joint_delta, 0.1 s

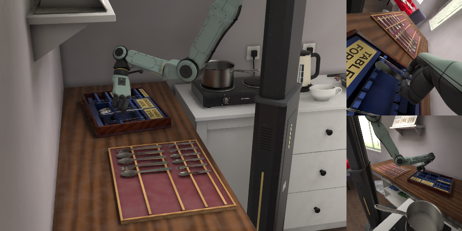R joints -2 21 78 36 -111 -120, 548 120 73, 16 8 -98, -62 79 -4, 0, tips 22 44 129, 25 67 131, 8 54 76, -13 51 67. Torso joints 820. Base. Camera -508 1581 813, 44 -81 -39, -88 -48 0

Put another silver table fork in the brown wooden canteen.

R500498492497508493500t501505498i500498499m500500500r500499501 B500500500
